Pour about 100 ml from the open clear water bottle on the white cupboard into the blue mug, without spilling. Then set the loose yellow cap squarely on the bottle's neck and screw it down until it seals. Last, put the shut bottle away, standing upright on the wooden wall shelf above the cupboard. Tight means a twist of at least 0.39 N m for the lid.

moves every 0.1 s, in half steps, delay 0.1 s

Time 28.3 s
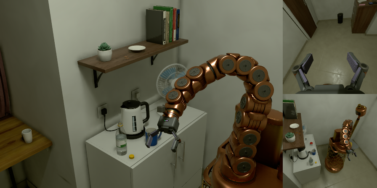C525 R515659466465550420413514547096e587598532

hold
R497502508500502500500
R493504522500504500500
R489510545503510499500
R481518568503516499500
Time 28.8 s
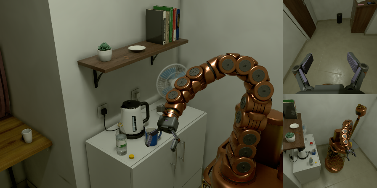C525 R514659469464550421414514549096e587599533

R476524587504520500500
R474526597506522499500
R475528600506522499500
R473528599506524499500
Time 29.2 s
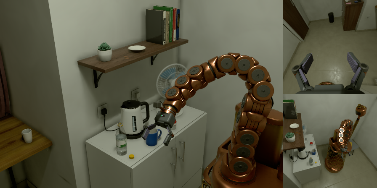C525 R509664488453552429422513561096e589600539

R473530599506524499500
R475528600506522499500
R474528602507522497500
R473530599507524497500
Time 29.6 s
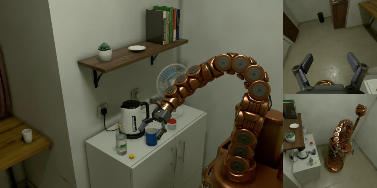C525 R503670509442554439433511573096e590602546

R474530597506524499500
R475528600506524499500
R475528600506524499500
R475528600506524499500
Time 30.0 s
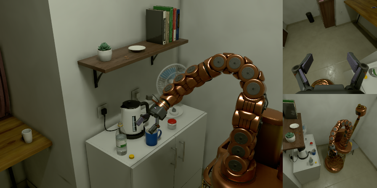C525 R497676533432556453448509585096e588606556

R475528600506524499500
R472526601506524499500
R472526601506524499500
R474528602506524499500
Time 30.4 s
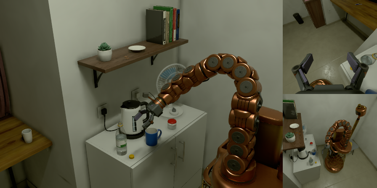C525 R492682554426558466463507593096e585609564

R475526600507524500500
R475528600507524500500
R475528600506526499500
R474526602504526500500
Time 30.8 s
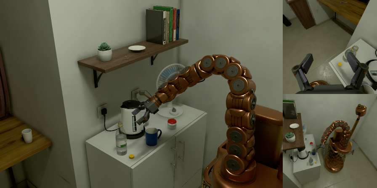C525 R487687573423560479476504597096e582612571

R474524597506524501500
R476528591506522499500
R479520574506520499500
R487512551504514500500
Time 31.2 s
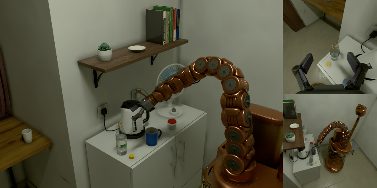C525 R482693595421561494493501600096e576618580

R493508526502508501500
hold
hold
hold
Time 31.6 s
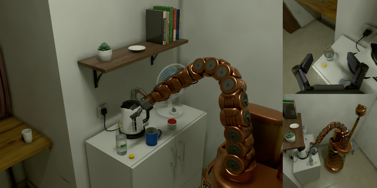C525 R481694598420560497497501600096e576619581

hold
R498502499
R494512499
R488530497
R476556497
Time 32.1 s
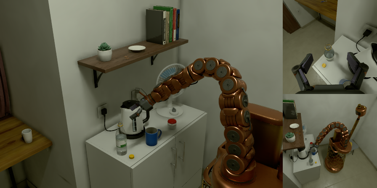C525 R481695598420560497497500600096e575620581

R467576493
R460590492
R459594491
R459588491
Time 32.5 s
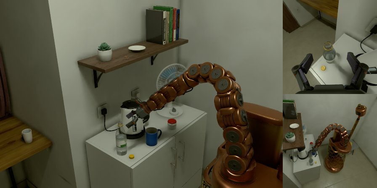C525 R474709597420560497496501600096e569633588

R465576492
R471562498
R472544499
R479528499
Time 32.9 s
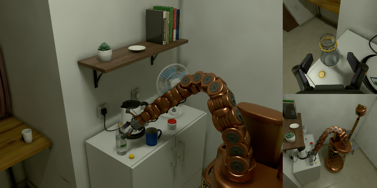C525 R466726596420560496496501600096e562649592

R488518497
R496506500502502501500
hold
hold
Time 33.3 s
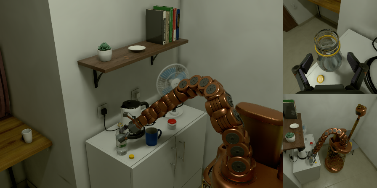C525 R463730595420560497497500600096e560654592

R500500500500500500460
R500500500500500500460
R500500500500500500460
R500500500500500500460
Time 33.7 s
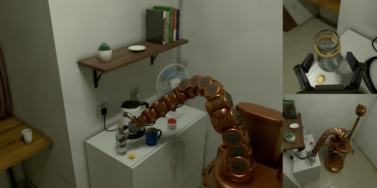C525 R463730595420560498497500600089e560654592

R500500500500500500466
hold
hold
hold
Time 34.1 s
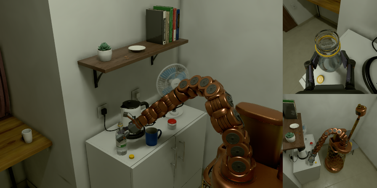C525 R463730595420560497497500600062e560654592

hold
hold
hold
hold
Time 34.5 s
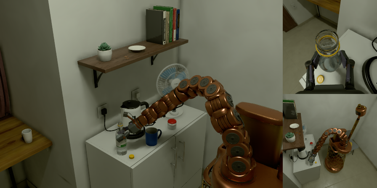C525 R463730595420560497497500600060e560654592

R500488500
R500470500
R503446499
R511436497496502500500
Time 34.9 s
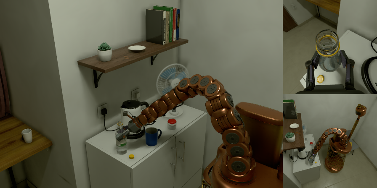C525 R463726595420560498497500600059e560648591

R527450495486506500500
R542472493476508501500
R554492493467510503500
R560504495465512504500
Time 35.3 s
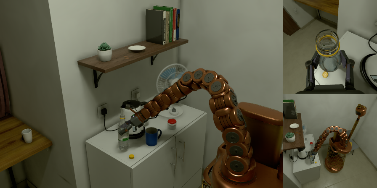C525 R468718594420560495501509600059e564642590

R563512494464512501500
R564512493462512500500
R565512494462514500500
R565512491461514502500
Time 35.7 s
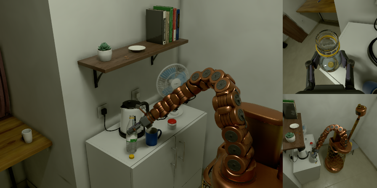C525 R483720593418556487511537592059e581646597

R564512493461512502500
R561512496464512501500
R554512493464510501500
R545510493464508501500
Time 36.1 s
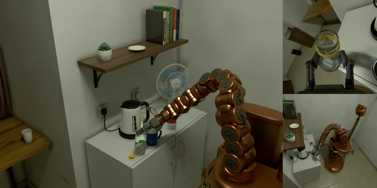C525 R496723591416550482519560578059e594650601

R535512501466506502500
R525510502469504504500
R515512502469504504500
R508512503468502506500
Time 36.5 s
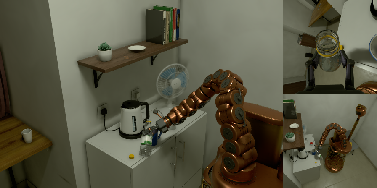C525 R503726591414543474520577560060e597654605

R503514502470500507500
R502512501471500505500
R502512501471500505500
R500514504471500505500
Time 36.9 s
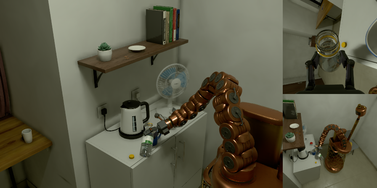C525 R503729591412533465517589542060e594661611

R500512504472500506500
R501512503475502506500
R502508501481502504500
R500502500486500503500
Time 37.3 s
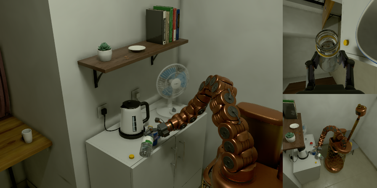C525 R503731592411524461514596526060e593667614

R500500500492500502500
hold
hold
R500500500
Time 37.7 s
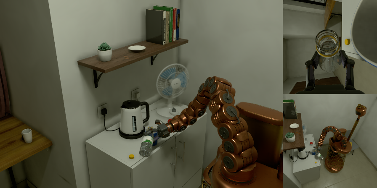C525 R503732592411520460513597520060e592669615

hold
hold
hold
hold
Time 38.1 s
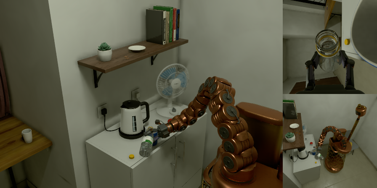C525 R503732592411520460513597520060e592669615

hold
hold
hold
hold
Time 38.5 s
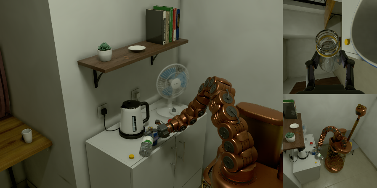C525 R503732592411520460513597520060e592669615

hold
hold
R502496501492500502500
R503492502486498503500
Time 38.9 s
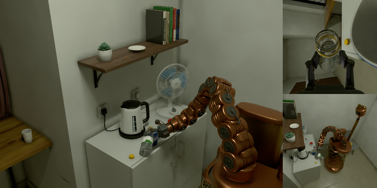C525 R503732592411520460513597520060e592669615

R502492504483498504500
R501492503483500504500
R500494500487502501500
R501494498492500502500
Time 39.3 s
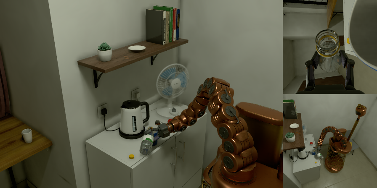C525 R504731593411513457511599508060e592672617

hold
R500498500
hold
R500498500497500501500
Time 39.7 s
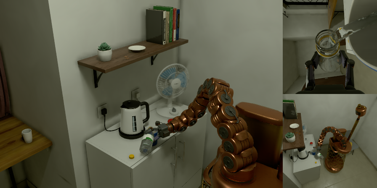C525 R504730593411512457510599506060e591672617

hold
hold
hold
R500498500497500501500
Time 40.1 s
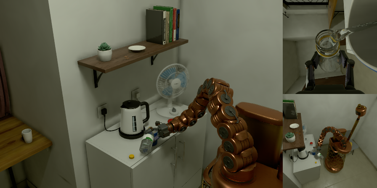C525 R504730593411511457510599505060e591672617

hold
hold
hold
hold
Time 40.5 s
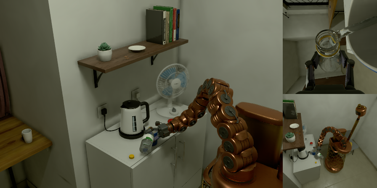C525 R504730593411511457510599505060e591673617

R501498498497500501500
hold
R500498500
hold
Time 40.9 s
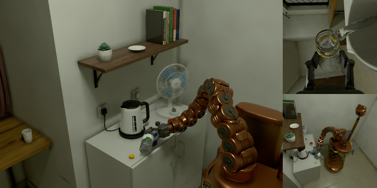C525 R504730593410510457509599504060e591673617

R500498500497500501500
hold
R500498500
hold
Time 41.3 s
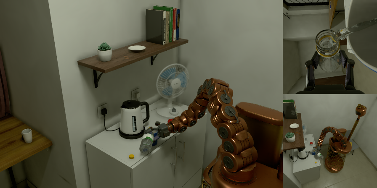C525 R504730593410510456509600503059e591673618

R500498500497500501500
hold
hold
hold
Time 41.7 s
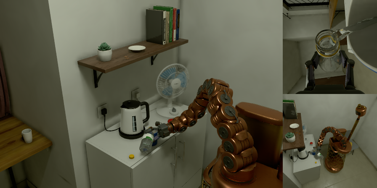C525 R504730593410509456509600502059e591673618

hold
R500498500497500501500
hold
R500498500
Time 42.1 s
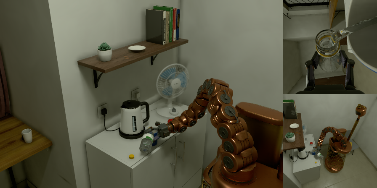C525 R504730593410508456509600501059e591673618

hold
R501498498
R501498498497500501500
hold
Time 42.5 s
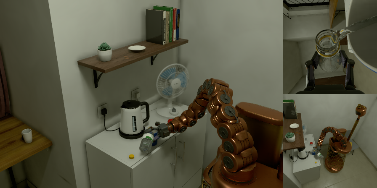C525 R504729593410508456509600501059e591673618

hold
R500498500
R500498500498500499500
hold
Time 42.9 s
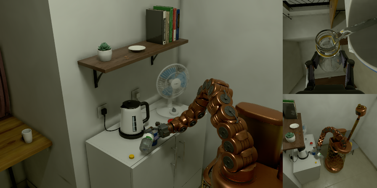C525 R504729593410508456509600500059e591673618

R500502500506500499500
R500506500515500498500
R499510497524500496500
R500510496528500494500
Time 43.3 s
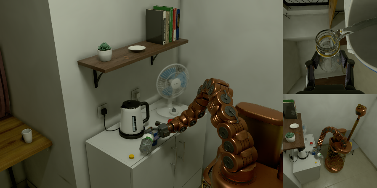C525 R504730593411511457510599505059e591672617

R501510498528500494500
R500506500522500495500
R499506502514500497500
R500500500
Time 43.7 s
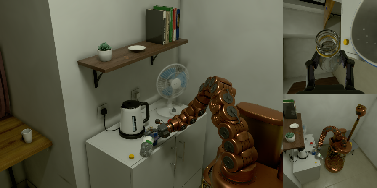C525 R504733592411524461514596526059e593668614

hold
R500498500497500501500
hold
hold
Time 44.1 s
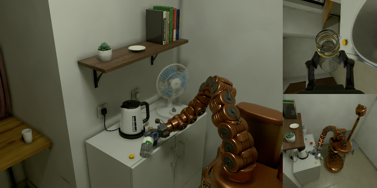C525 R504733593411524461514595526059e593668614

hold
hold
hold
hold
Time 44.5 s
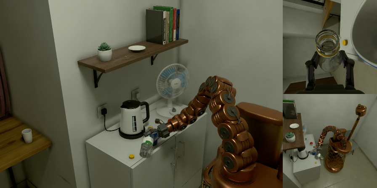C525 R504733592411524461514595526059e593668614

hold
hold
hold
hold
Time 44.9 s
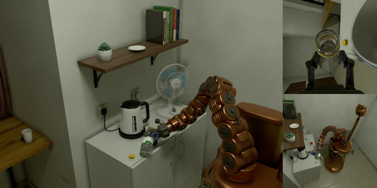C525 R504733592411524461514595526059e593668614

hold
hold
hold
hold
